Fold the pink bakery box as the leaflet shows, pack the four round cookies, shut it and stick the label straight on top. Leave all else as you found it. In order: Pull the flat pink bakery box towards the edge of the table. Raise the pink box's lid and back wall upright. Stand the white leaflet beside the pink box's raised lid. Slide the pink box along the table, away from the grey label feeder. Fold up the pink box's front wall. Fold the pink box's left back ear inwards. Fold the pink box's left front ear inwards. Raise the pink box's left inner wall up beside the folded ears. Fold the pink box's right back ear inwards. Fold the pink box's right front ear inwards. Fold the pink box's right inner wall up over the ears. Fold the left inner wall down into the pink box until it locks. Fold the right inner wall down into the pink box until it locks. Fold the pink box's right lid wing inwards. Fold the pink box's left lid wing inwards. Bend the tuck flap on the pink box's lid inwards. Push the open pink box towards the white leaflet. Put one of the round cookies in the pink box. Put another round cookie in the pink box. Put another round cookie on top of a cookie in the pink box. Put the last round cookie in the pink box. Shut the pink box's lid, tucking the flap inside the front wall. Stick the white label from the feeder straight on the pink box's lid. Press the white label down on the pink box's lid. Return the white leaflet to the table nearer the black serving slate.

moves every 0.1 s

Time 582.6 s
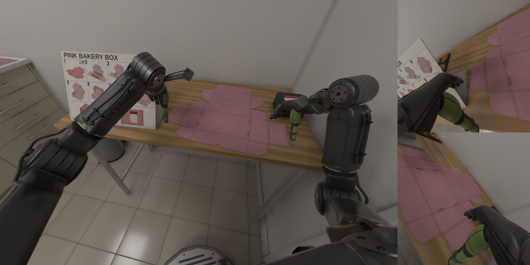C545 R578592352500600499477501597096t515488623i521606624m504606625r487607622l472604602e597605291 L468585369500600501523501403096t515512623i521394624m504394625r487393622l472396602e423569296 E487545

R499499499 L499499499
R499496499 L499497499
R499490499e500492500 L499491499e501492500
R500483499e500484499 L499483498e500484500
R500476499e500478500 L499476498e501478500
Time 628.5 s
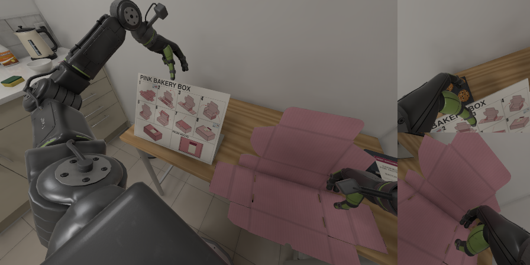C547 R598606290506600494533504594035t515522624i523572625m506571625r490541566l478539560e611600212 L482564390533593482459496409076t515498626i524408626m506406626r490460566l478461559e410555328 E539547

L499509496i500509499m500511499
L499508496t500512498i500510500m500512500
L499508496t500512499i500511500m500512500
L499507497t500505500i500504500m500504500
L499507497t500486501i500500499m500499500r500500499
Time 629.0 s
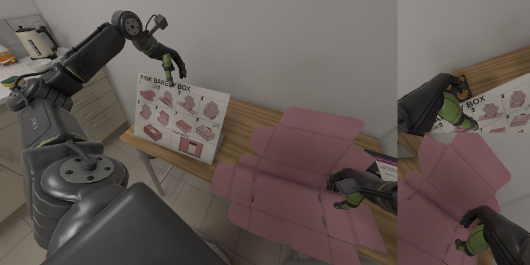C547 R598606290506600494533504594035t515522624i523572625m506571625r490541566l478539560e611600212 L481569389533593482459496409069t515506624i524422626m506423625r490460566l478461559e407553325 E539547

L499507497t500495500i500505500m500504500r500500501
L499507497t500490499i500505500m500505500
L499507496t500493499r500500501
L499506496t500490500i500503500m500502500
L499506497t500488500
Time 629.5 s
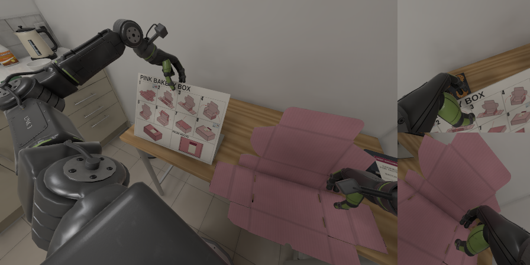C547 R598606290506600494533504594035t515522624i523572625m506571625r490541566l478539560e611600212 L481574388533593481459496409050t515491624i524426625m506426625r490460567l478461559e404551322 E539547

L500507497t500496500i500501500m500501500
L500507497t501489499i500506499m500506499r500500498l501500499
L499506497t500496500i500501500m500501500r500500499l501500500
Lt500495500i500499500m500499500
L500500498r500500501l500500501
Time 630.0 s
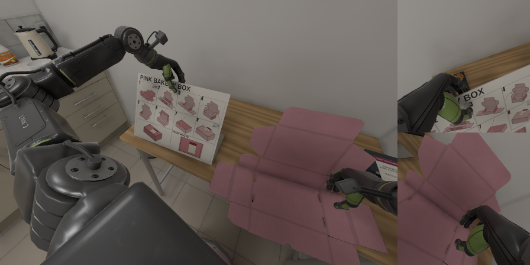C547 R598606290506600494533504594035t515522624i523572625m506571625r490541566l478539560e611600212 L480577388533593482459497409037t515480624i524429625m506429625r490460565l479461559e403550321 E539547

hold
hold
Lt500495500i500505500m500505500
hold
Lt500495500m500505500
Lt500496500i500505500m500505500
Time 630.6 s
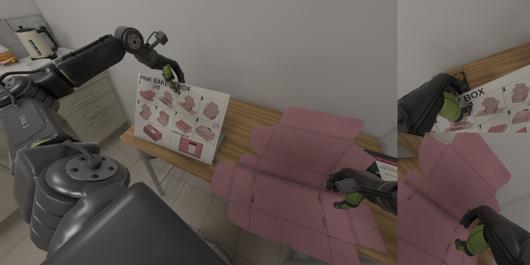C547 R598606290506600494533504594035t515522624i523572625m506571625r490541566l478539560e611600212 L480577388533593482459497409028t515475624i524432625m506432625r490460565l479461560e403550321 E539547

Lt500496500m500505500
Lt500496500i500505500m500505500
Lt500496500i500505500m500505500
Lt500496500i500505500m500505500
Lt500496500i500505500m500505500
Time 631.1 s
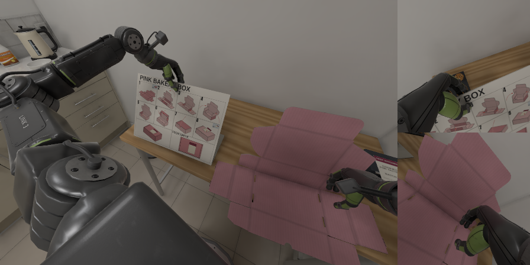C547 R598606290506600494533504594035t515522624i523572625m506571625r490541566l478539560e611600212 L480577388533593482459497409015t516469624i524439625m506440625r490460565l479461560e403550321 E539547

Lt499496500i500505500m500505500
Lt499495500i500505500m500505500
Lt500495500i500505500m500505500
Lt500500499i500505500m500505500
Lt500497499i500501500m500501500
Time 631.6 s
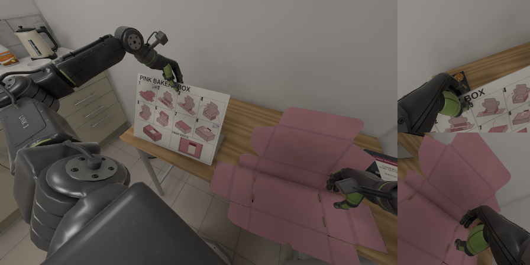C547 R598606290506600494533504594035t515522624i523572625m506571625r490541566l478539560e611600212 L480577388533593482459496409004t515465625i524446626m506447625r490460566l479461560e403550321 E539547

Lt501491497i499503498m500502498r500500499l500500499
Lt501488497r500499498l500500498
Lt501488497i499503498m500503498r500500497l500500497
Lt501488497i499504499r500500497
Li499506498m500503498r500500497l501499498
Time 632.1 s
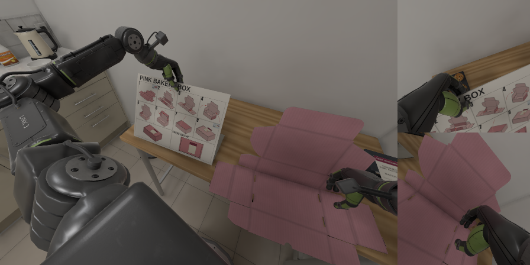C547 R598606290506600494533504594035t515522624i523572625m506571625r490541566l478539560e611600212 L481578388533593481459496409001t516463624i523446625m506449624r490460563l478461557e403550321 E539547

L500498499t500488496i499507498m499504498l501499498
L501493499t500487495r500499498
L501487498t500486495i498508497m499505498l500500498
L500483498t501485494i498509496m500506497r500499498
L500481498
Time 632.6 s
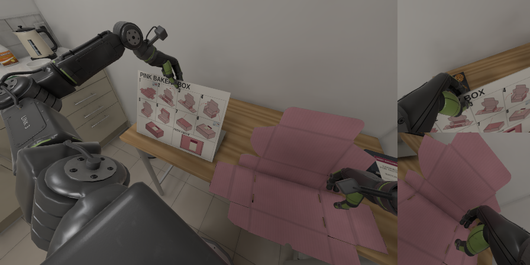C547 R598606290506600494533504594035t515522624i523572625m506571625r490541566l478539560e611600212 L481574387533593481459496409000t515462624i524447625m506449624r490459560l479460554e404551321 E539547

L500480498t502483494i498509496m500508496l500499499
L500479498
L501477499t502481493m499509496r500499499l500499499
L501478499t502480492i498508497m499509495
L500486498t503478491i498509497m499510495r499499498l500500499
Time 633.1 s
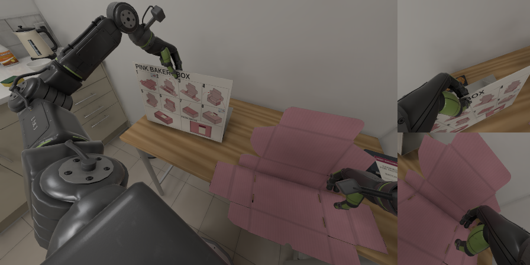C547 R598606290506600494533504594035t515522624i523572625m506571625r490541566l478539560e611600212 L481564388533593482459496409000t515462624i524448624m507449624r490458558l478459553e407553326 E539547

hold
Lt503476490i497510496l500500499
Lm497510494r500500499
hold
hold
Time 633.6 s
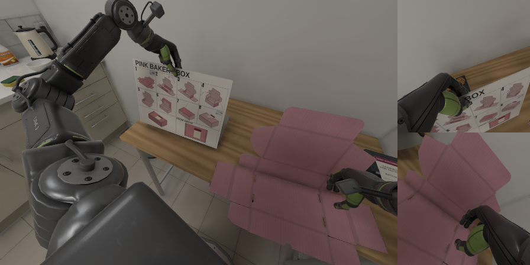C547 R598606290506600494533504594035t515522624i523572625m506571625r490541566l478539560e612600212 L480563387533593481459496409000t515461624i523448625m506449624r490457557l478459552e408554326 E539547

L502498498
L502498497
L501498497
hold
hold
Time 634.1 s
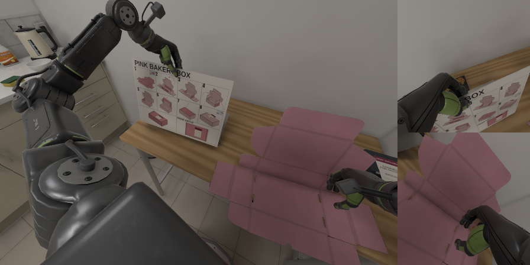C547 R598606290506600494533504594035t515522624i523572625m506571625r490541566l478539560e611600212 L481563387533593481459496409000t515461624i523448625m506449624r490457557l478459552e408554326 E539547

L516497505
L531496511500501500500
L539496513
L538496513501501500500
L537496511501501500500
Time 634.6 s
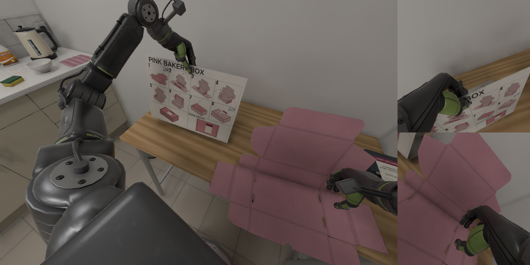C547 R598606290505600494533504594035t515522624i523572625m506571625r490541566l478539560e611600211 L496562393533593481458496409000t515461624i523448625m506449624r490457557l478459552e423560337 E539547

L535496509
L535496505501501500500
L537496500
L538497496500501500500e528498509
L538498493e525497507
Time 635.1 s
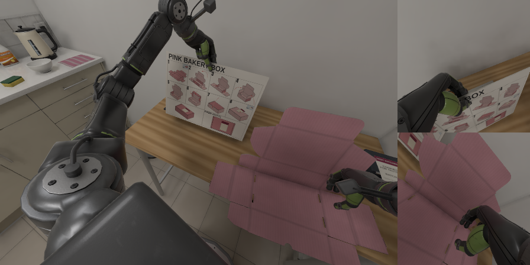C547 R598606290506600494533504594035t515522624i523572625m506571625r490541566l478539560e611600211 L515561396532593480456496410000t515461624i523448625m506450624r490457557l478459552e441561345 E539547

L538498491
L538498490
L537498490
L535498489501501500500
L533498487
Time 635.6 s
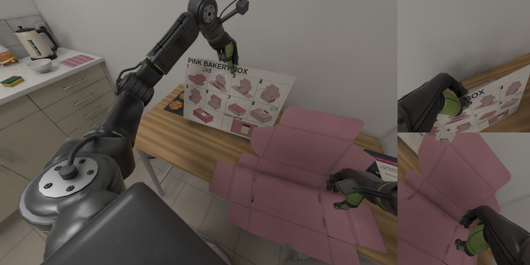C547 R598606290506600494533504594035t515522624i523572625m506571625r490541566l478539560e611600211 L536561392532593480455496411000t515461624i523448625m506449624r490457557l478459552e455560348 E539547

L531498486
L529499484
L529500483
L529500484
L528499484
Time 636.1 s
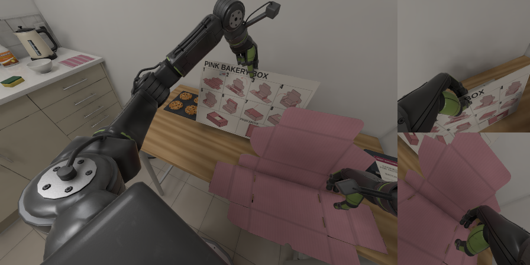C547 R597606290506600494533504594035t515522624i523572625m506571625r490541566l478539560e611600212 L553562385532593480455497411000t515461624i523448625m506449624r490457557l478459552e467560348 E539547

L528499484
L528500484
L528500484
L527499484e521496496
L527499484e521496495
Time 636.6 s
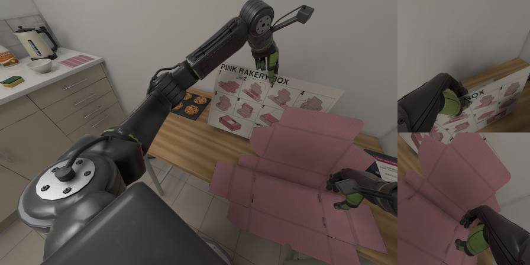C547 R597606290506600494533504594035t515522624i523572625m506571625r490541566l478539560e611600211 L568563377532593480455496411000t515461624i523448625m506449624r490457557l478459552e479559346 E539547

L528499484t502477490m499511493r500499499l500499499e522496494
L528500484
L526500485
L516498490
hold
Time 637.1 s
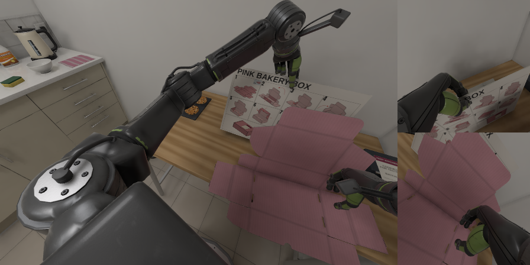C547 R597606290505600494533504594035t515522624i523572625m506571625r490541566l478539560e610600212 L582563370532593480455497411000t515461624i523448625m507450624r490457556l478458551e489557344 E539547

hold
hold
hold
hold
L497498499
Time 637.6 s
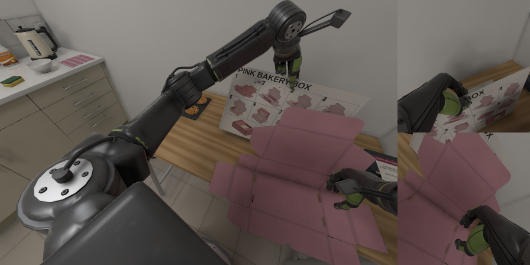C547 R597606290505600494533504594035t515522624i523572625m506571625r490541566l478539560e611600212 L582563370532593480455497411000t515461624i523448625m507450624r490457556l478458551e490557343 E539547

hold
hold
hold
L499504499t502478491i498509496m498511494
L499510500t502481492i498508496m498510494
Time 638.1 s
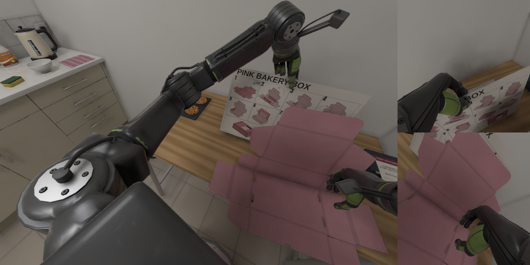C547 R597606290505600494533504594035t515522624i523572625m506571625r490541566l478539560e611600212 L582564370532593480455497411000t515461624i523448625m507450624r490457556l478458551e489558344 E539547

L500512502t502482493i499507497m498509495
L501510504t501484494i499506498
L504509508t501485494m498508496
L506507513t501485495i498506498
L507507515t501486495
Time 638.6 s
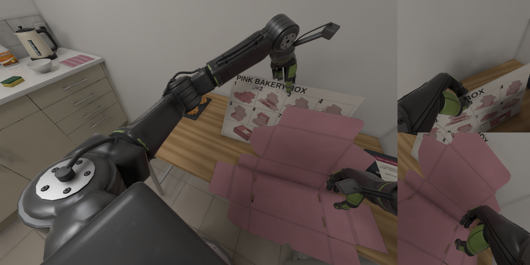C547 R597606290506600494533504594035t515522624i523572625m506571625r490541566l478539560e611600212 L584570374532593480455497411000t515461624i524447625m506449624r490457556l478458551e490560343 E539547

L508508517t501487495m500507496
L509509517m500507496
L508509516
L507509514
L506509513
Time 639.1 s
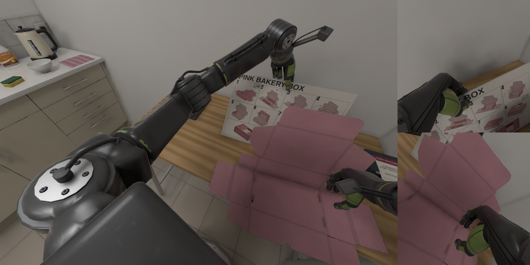C547 R597606290505600494533504594035t515522624i523572625m506571625r490541566l478539560e611600212 L588574384532593480455496411000t516461624i524446626m506449624r490457556l478458551e497558340 E539547

L506508511t500488496
L505507510
L503505505
L500502501
hold
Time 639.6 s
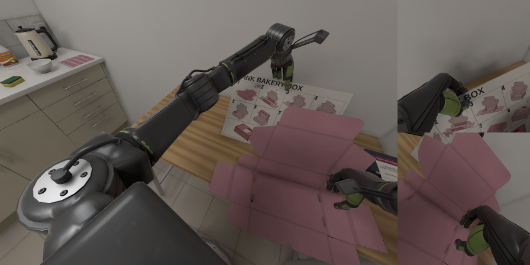C547 R597606290505600494533504594035t515522624i523572625m506571625r490541566l478539560e611600212 L591577388532593480455496411000t516462624i524446626m506449624r490457556l478458551e501556338 E539547

hold
L499501498t500494498i499504498m499504498
Lt499500500i500501500m500501500
Lt500502500i500498500m500498500
Lt500505500i500496500m501496500
Lt500511500i500488500m500487500r500501502l500501501
Lt500523500i500479499m500473500r500504504l501502505
Lt499522500i499481499m500478500r500501505l501501503
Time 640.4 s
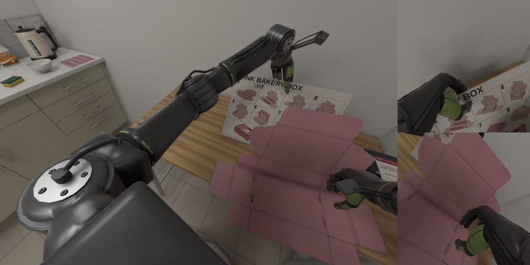C547 R597606290505600494533504594035t515522624i523572625m506571625r490541566l478539560e611600212 L591577388532593480455496411024t516473624i524433626m507435625r490458558l478459552e501556338 E539547

Li500484499m500483500r500501503l501502505
Li500492500r500499505l500500503
Lt500502500i500497500r500500505
Lr500499505l500500502
Lr500500505
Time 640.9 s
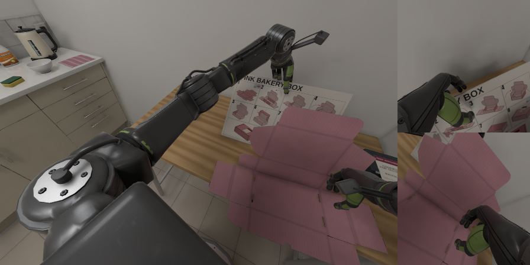C547 R597606290505600494533504594035t515522624i523572625m506571625r490541566l478539560e611600212 L591577388532593480455496411055t515489624i523418625m507418625r490459564l478460557e501556339 E539547

Lr500501504
Lr500501504l501500501
Lr500501503
hold
Lr500500501l500501501
hold
L499495500
L499485500
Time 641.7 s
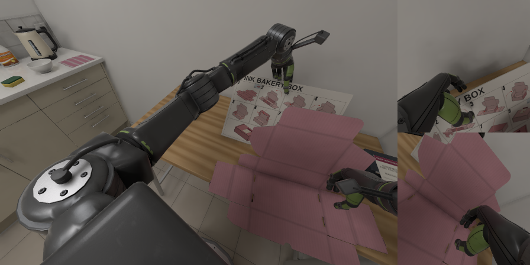C547 R597606290505600494533504594035t515522624i523572625m506571625r490541566l478539560e611600212 L591576388531593480455496411055t515489624i523418625m507418625r490460568l478461560e501555338 E539547

L497475497500500499500r500500499
L493472493r500500498
L487471488501502500500
L481473482502503500500e480495511
L474476477503504501500e472501513
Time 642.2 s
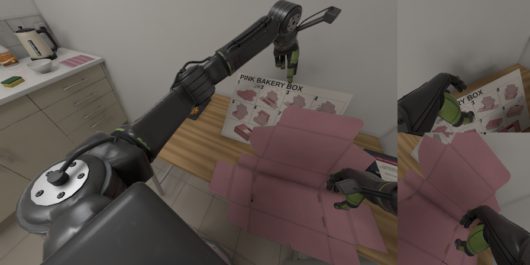C547 R597606290505600494533504594035t515522624i523572625m506571625r490541566l478539560e610600212 L586563384531593481453498412055t515488624i523418625m507418625r490460567l478461560e496551341 E539547

L468479474504505502500
L464482472504506502500
L462487471505507502500
L460490472506507503500
L458493473506506503500
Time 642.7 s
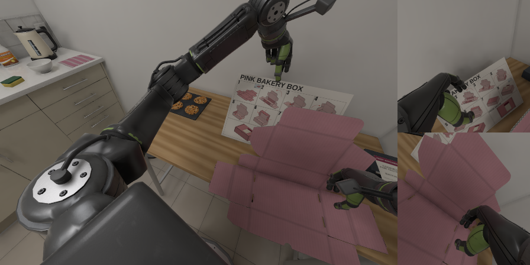C547 R597606290505600494533504594035t515522624i523572625m506571625r490541566l478539560e611600212 L567554370526596488444505417055t515488624i523418625m507418625r490460567l478461560e478555347 E539547

L467495479504505503500
L484498489
hold
L501499499
hold
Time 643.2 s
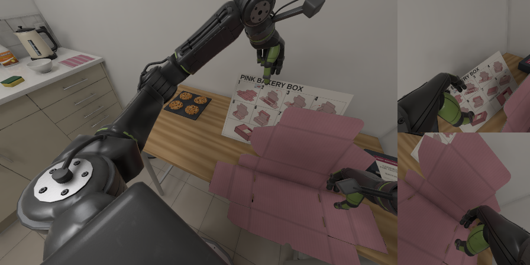C547 R598606290505600494533504594035t515522624i523572625m506571625r490541566l478539560e611600212 L559554364523597491441507420055t515488624i523418625m507418625r490460567l478461560e472556348 E539547

hold
hold
L499498498
hold
hold
hold
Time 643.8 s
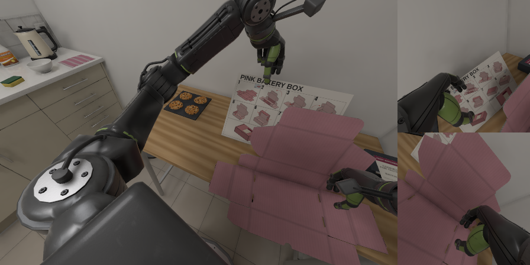C547 R598606290505600494533504594035t515522624i523572625m506571625r490541566l478539560e611600212 L559553364523597491441507420055t515488624i523418625m507418625r490460567l478461560e472556348 E539547

B496501505
B485503518
B470506535
B458509550
B450510559
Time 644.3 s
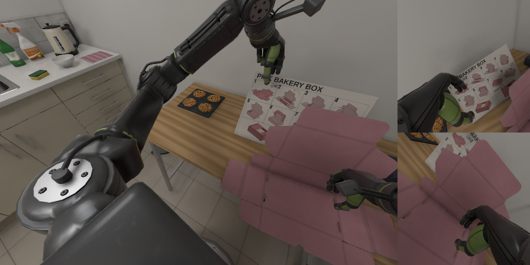C547 R596606289505600494533504594035t515522624i523572625m506571625r490541566l478539560e608600210 L558553363523597491440506420055t515488624i523418625m507418625r490460567l478461560e469555347 E539547

B449509560
B455508553
B467507540
B482504522
hold
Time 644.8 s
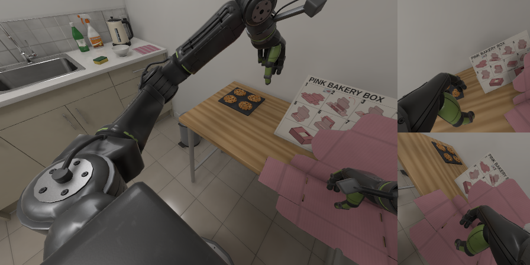C547 R599605291506600494534503594035t515522624i523572625m506571625r490541566l478539560e613600213 L560552364524597491441507420055t515488624i523418625m507418625r490460567l478461560e475556350 E539547

hold
hold
L497498499
hold
hold
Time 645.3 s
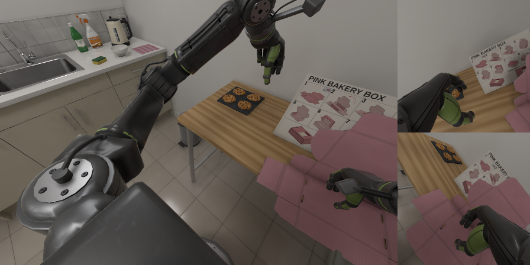C547 R597606290505600494533504594035t515522624i523572625m506571625r490541566l478539560e610600211 L558553364523597491441507420055t515488624i523418625m507418625r490460567l478461560e471556348 E539547

hold
hold
hold
hold
E492500
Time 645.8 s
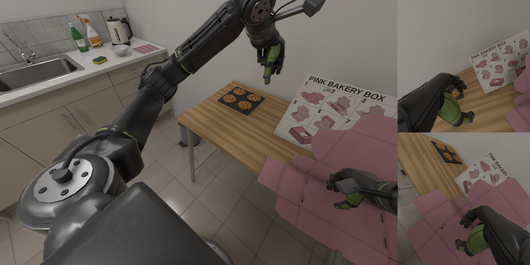C547 R598606290505600494533504594035t515522624i523572625m506571625r490541566l478539560e611600212 L559553364523597491441507420055t515488624i523418625m507418625r490460567l478461560e472556348 E539547

L498498498 E470500
E439501
E405501
E380502
E366502
